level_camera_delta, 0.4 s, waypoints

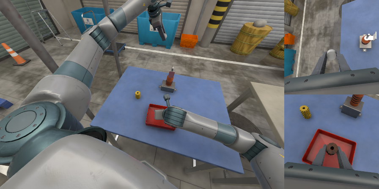R 126 582 334, 0 84 54, 100 0 1, 39. L 151 286 774, 46 83 32, -7 40 -92, 36. Base. Camera 648, 0 77 64, 100 0 0

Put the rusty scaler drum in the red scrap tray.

R500536501500500500519 L500500500500500500464 B500500500
